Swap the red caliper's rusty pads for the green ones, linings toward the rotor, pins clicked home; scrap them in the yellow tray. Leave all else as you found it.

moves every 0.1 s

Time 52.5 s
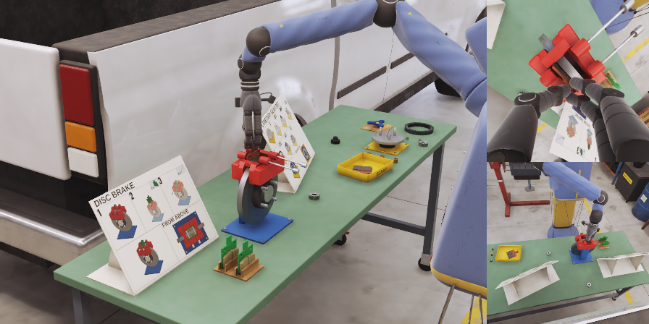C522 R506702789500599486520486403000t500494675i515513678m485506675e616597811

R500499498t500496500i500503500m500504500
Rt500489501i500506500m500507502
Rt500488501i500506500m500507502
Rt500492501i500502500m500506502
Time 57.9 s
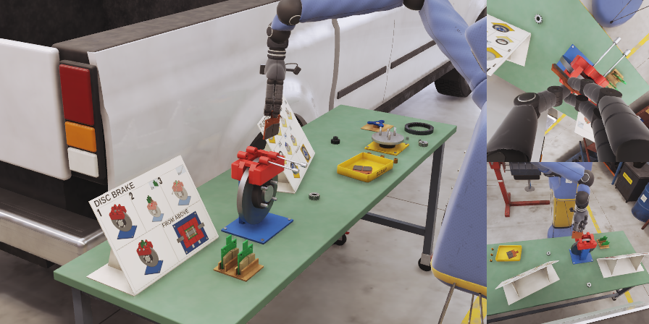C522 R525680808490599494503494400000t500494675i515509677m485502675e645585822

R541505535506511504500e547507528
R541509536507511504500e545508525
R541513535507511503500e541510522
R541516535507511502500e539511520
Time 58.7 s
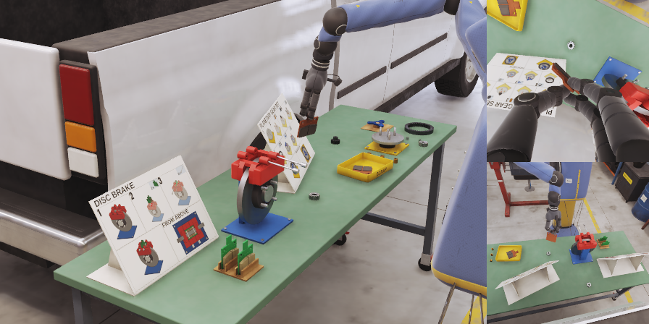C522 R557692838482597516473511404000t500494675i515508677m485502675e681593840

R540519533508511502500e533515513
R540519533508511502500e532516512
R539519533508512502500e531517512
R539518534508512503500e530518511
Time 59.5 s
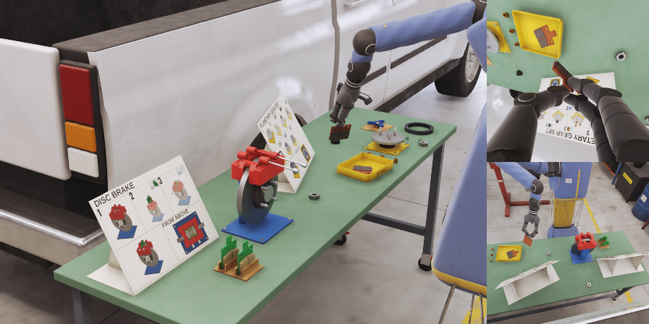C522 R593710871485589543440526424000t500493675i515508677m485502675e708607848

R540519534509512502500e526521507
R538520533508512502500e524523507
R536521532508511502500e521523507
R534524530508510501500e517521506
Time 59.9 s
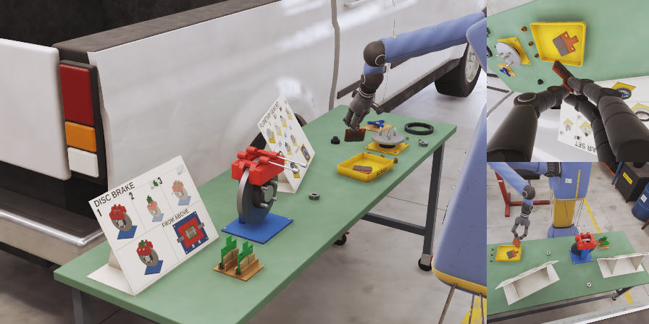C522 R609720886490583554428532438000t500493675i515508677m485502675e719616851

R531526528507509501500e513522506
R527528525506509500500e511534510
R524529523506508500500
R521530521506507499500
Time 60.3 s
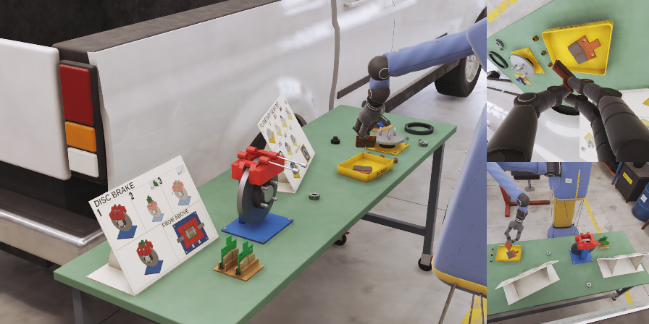C522 R621733898497579562420535451000t500493675i515508677m485502675e724627854

R517526517505506499500e500525507
R511518511504504500500e503526506
R506509505502502500500
R502500500
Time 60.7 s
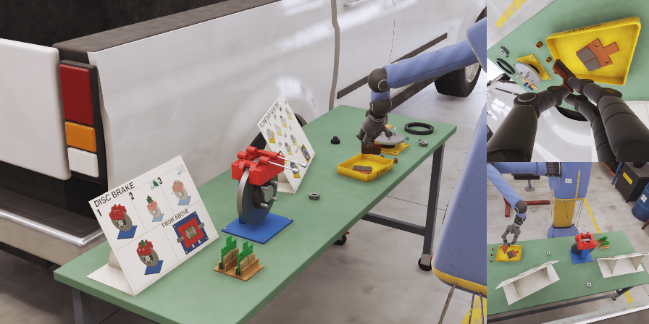C522 R627742904501576565418538458000t500493675i515508677m485502675e725635856

hold
hold
hold
hold
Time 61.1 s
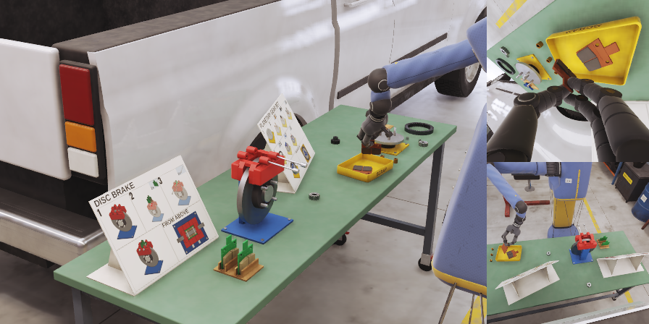C522 R627742904501576566418538458000t500493675i515508677m485502675e724635856

R499509501503501498500
R498520504505502497500
R497526505505502497500
R499524503
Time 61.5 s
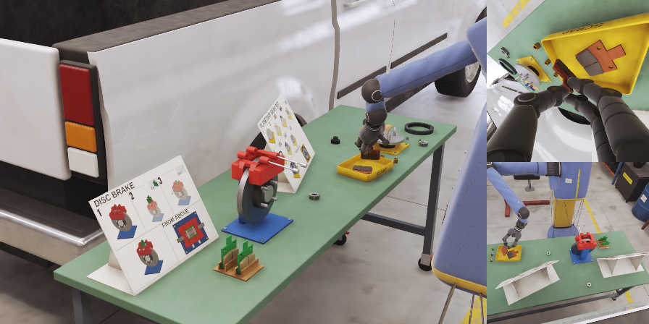C522 R626751906506572569418543462000t500493675i515508677m485502675e716636857

R501521501e494516504
R502517501501500500500e501521504
R501509500e502517503
hold
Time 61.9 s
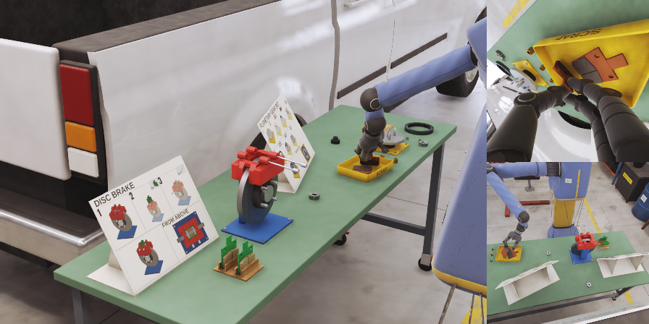C522 R626757907506572570418543462000t500493675i515508677m485502675e715642859

hold
R500498498
Rt500516492i500482491m500490495
Rt500505498i500494498m500497499
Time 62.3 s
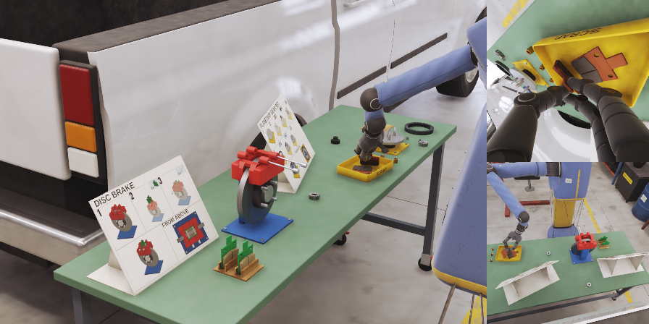C522 R626757907506571570418543462000t500493675i515508677m485502675e715642859

R500498497t500499500i500501500m500501500
Rt500498500i500502500m500502500
R500496495t500497500i500503500m500503500
R499487488t500496500i500503500m500504500
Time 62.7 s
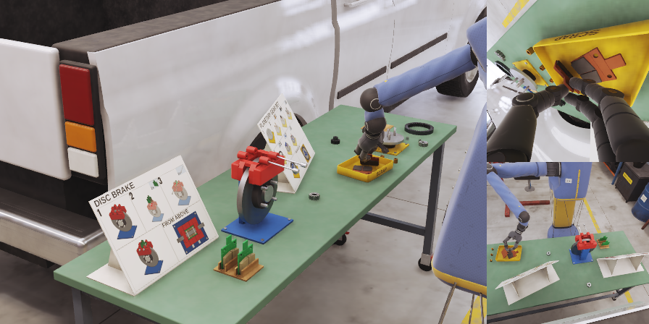C522 R626757907506571570418543462000t500490676i515512678m485504675e715642859

R498476480t500488500i500512499m500515501
R498467479t500485501i500517499m500518502
R499463482m500516502e501482496
R496460481499497499500t500493501i500505501e502475494
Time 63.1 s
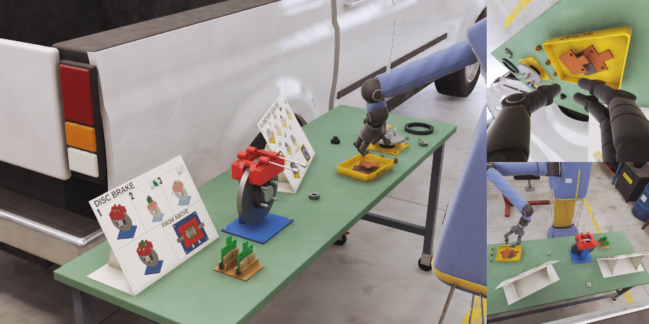C522 R625743898505572570418543461028t500475676i515528677m485523677e715637858

R487457473498490497500m500504501e508477494
R476458463496480495500i500498501e514484494
R466466454495470493500e519492495
R459471448494463492500i500499500m500501500e521498496
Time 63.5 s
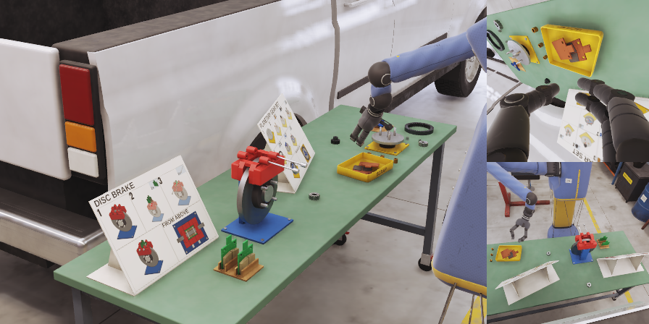C522 R613728882488576564440546435030t500473677i515526678m485525678e720628855

R455474446494460492500e519501497
R455475447493460492500e514499497
R455475447493460492500e510498498
R455474447493460493500e503496498
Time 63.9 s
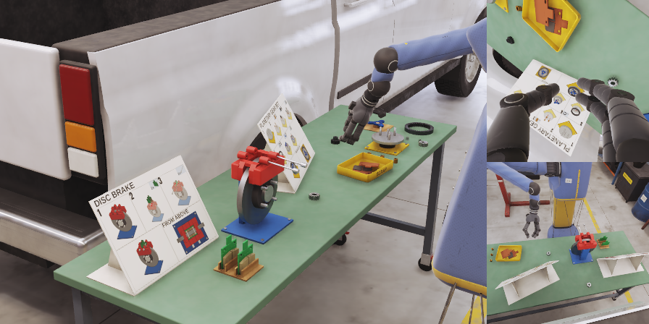C522 R596720862469582547485545412030t500473677i515526678m485526678e723625853

R455474447492460493500e495493499
R454474448492460492500e484488499
R454475448492459492500e474485498
R453474447492459493500e464482496
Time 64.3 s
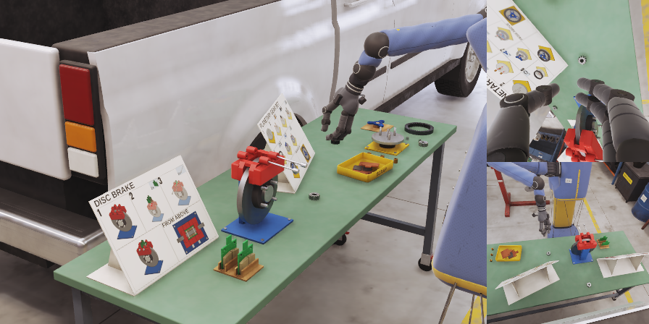C522 R577710840461590518540535415030t500473677i515526678m485526678e714618852

R452474447492459493500e455479495
R453474448493460493500e446478492
R454476449494461493500e439477488
R456479450494463493500e434477483
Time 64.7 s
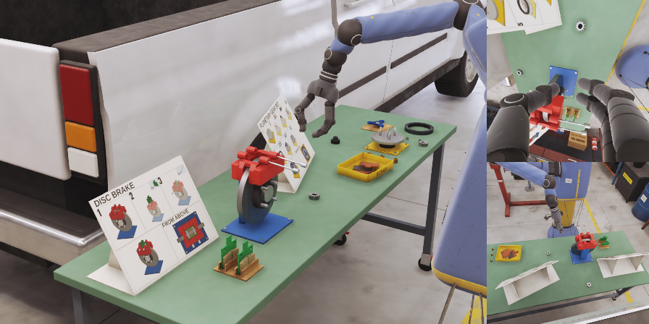C522 R556699816472595486587519455030t500473677i515526678m485526678e691607848

R459482451496465494500e431490485
R462485452498466495500e430499485
R464491453501468495500e430493478
R466494452503469496500e432483468
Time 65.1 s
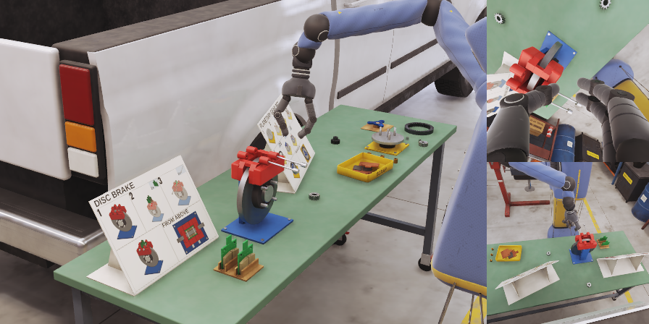C522 R540695796490597476599511501030t500473677i515526678m485526678e661602840

R467495451504470497500e436478461
R469496452504471498500e439479456
R469497453505471498500e441479451
R470499453506471498500e443480446
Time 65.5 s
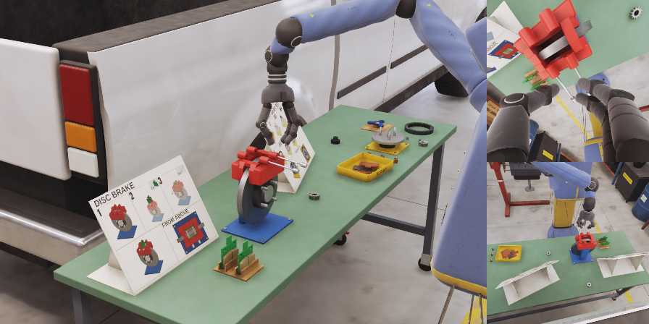C522 R527694776503598481590505544030t500473677i515526678m485526678e635591821

R471500453506471499500e446482443
R471500453506471499500
R470502452506470499500
R469507450506468500500
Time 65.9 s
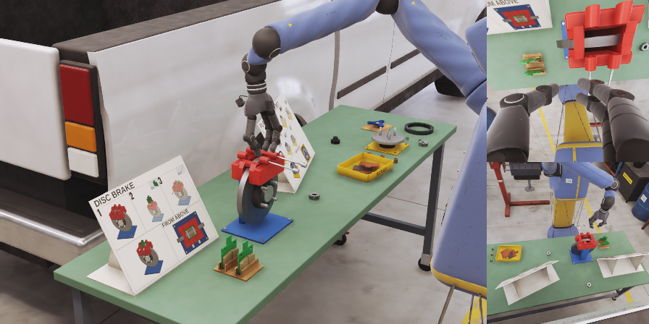C522 R514695757511599493562498578030t500473677i515526678m485526678e613584795

R468514448507466501500e453504439
R468522446507464502500e456511443
R469531445507462503500e460516448
R473539449506464504500
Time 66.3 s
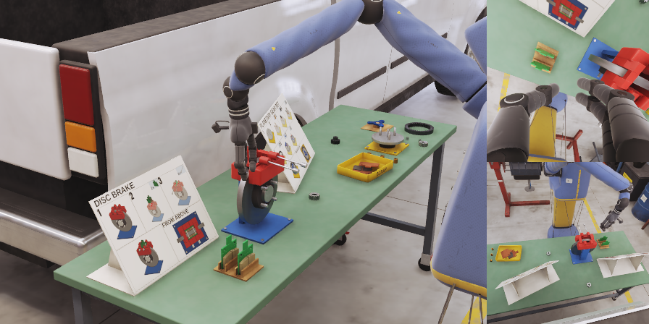C522 R500706735509599508514490599030t500473677i515526678m485526678e594586770

R477545457505469505500
R484548469503477504500
R490548480502485503500
R495547489501492503500
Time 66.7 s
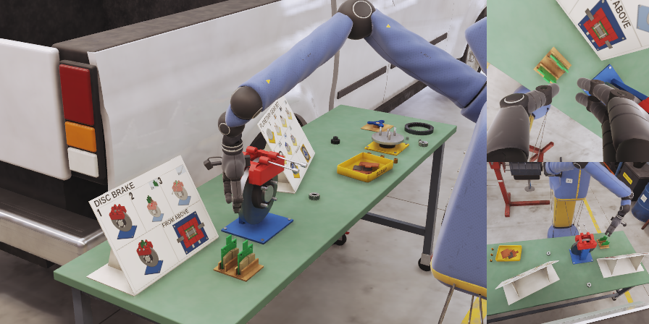C522 R493727723502599515484486598030t500473677i515526678m485526678e584595757

R498544495500496502500e483538515
R500538499e486538519
R501532501
R502517500
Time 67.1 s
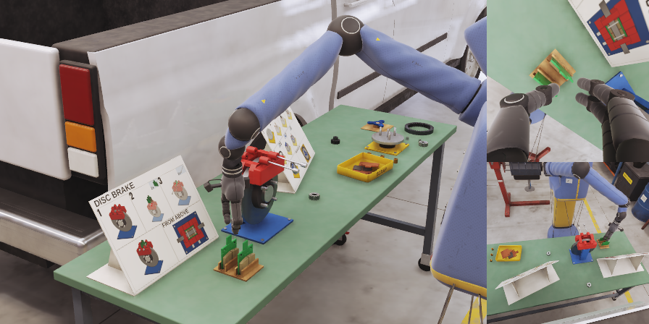C522 R493742723501599515482486597030t500473677i515526678m485526678e578608761

R502505499
hold
hold
hold
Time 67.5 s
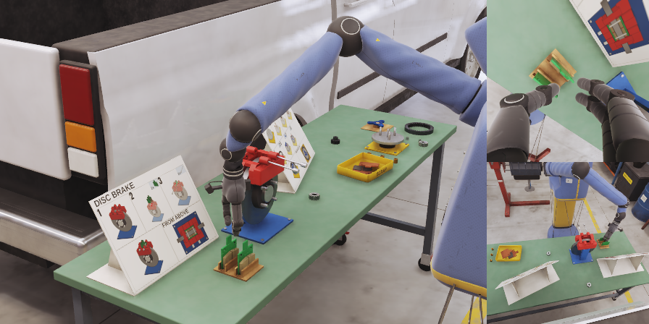C522 R493743723500599515482486597030t500473677i515526678m485526678e578608762

hold
hold
hold
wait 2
R496509497500499500500t500506500i500495500m500495500
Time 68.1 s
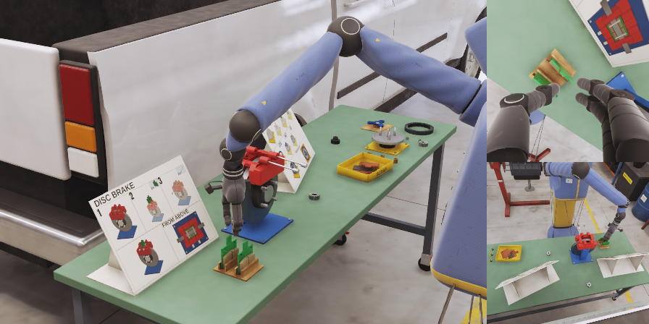C522 R493743723500599515482486597030t500473677i515526678m485526678e578609762

R493519495499498501500
R495522496t500506500i500495500e490526504
R498518498500499500500t500506500i500494500m500495500e492528510
R501511499t500506500i500495500m500495500e494521508
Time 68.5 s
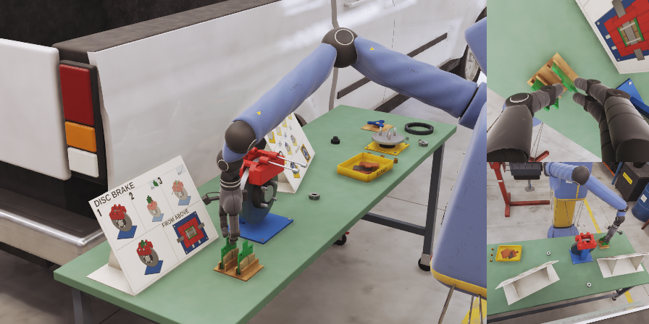C522 R490751722500599514480487597017t500481677i515520678m485520678e574617763

Rt500506500i500494500m500495500
Rt500506500i500494500m500495500
Rt500506500i500494500m500495500
Rt500506500i500494500m500495500
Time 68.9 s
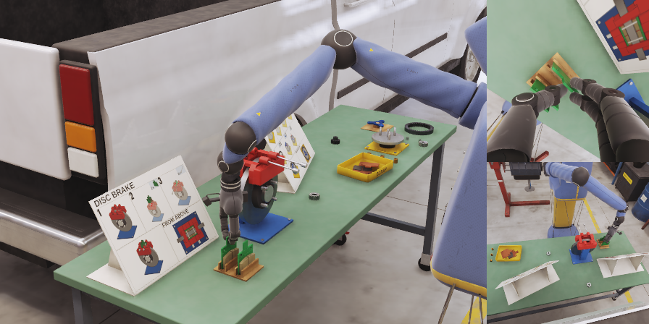C522 R491752722500599514480486597001t500489677i515512678m485513678e574619764

Ri500494500m500495500
Rt500501500i500498500m500495500
Rt500502499i500498499m500498500
Rt500511495i500491496m500494497
Rt500521489i500483492m500487493
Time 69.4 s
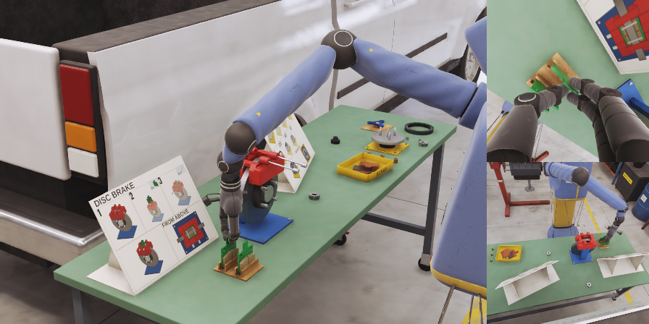C522 R491752722500599514480486597000t500492677i515510679m485508677e574619764

Rt500527484i500477488m500482490
Rt500524486m500485492
R501497499i500476488m500486493
R501489500
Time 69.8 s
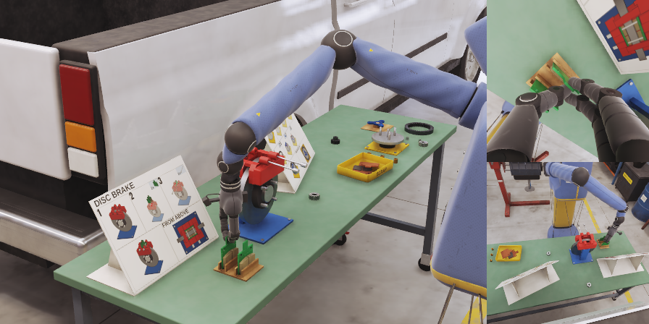C522 R491752722500599514480486597000t500495675i515510678m485504675e574619764

R501479500
R501469500
R501462500
R501457500
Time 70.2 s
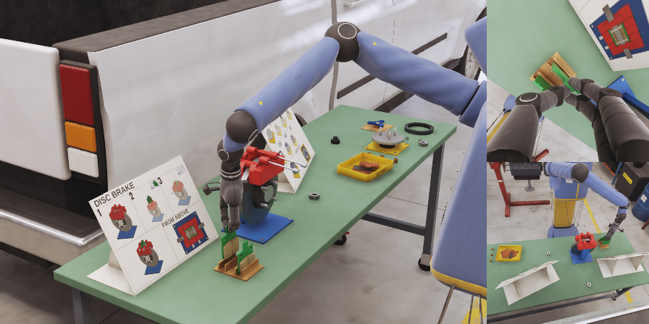C522 R491741722500599514480486597000t500495675i515510678m485504675e577612764

R501455499500500500500
R500462499
R500471499
R500484499
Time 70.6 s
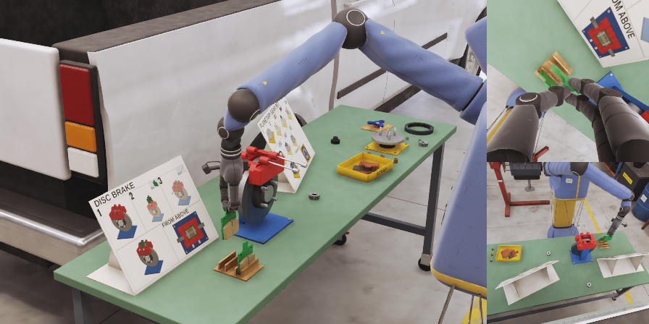C522 R491726722499599514480486597000t500495675i515510678m485504675e581603763

R500493499
hold
hold
R502491501500509500500
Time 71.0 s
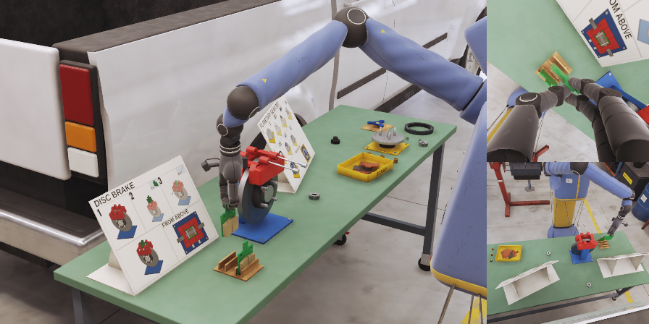C522 R491725722500599514480486597000t500495675i515510678m485504675e581602763

R503484504500519500500
R503478508501528500500e502495496
R504475510501534500500e503489490
R504473510501536500500e505484487
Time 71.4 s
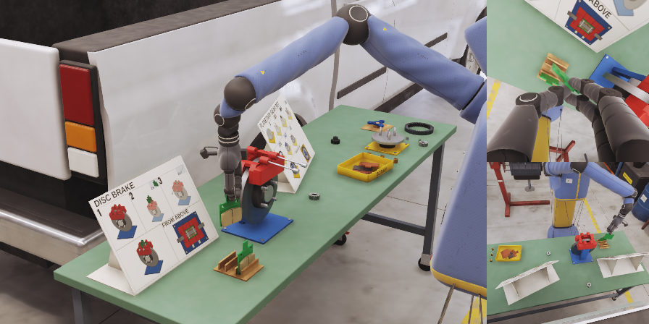C522 R492717726505599513517486597000t500495675i515510678m485504675e583599762

R504473509501536500500t500522487i500475487e504488490
R503472509501537500500e504488491
R503473510501537500500e505487491
R504473510501537500500e506487492
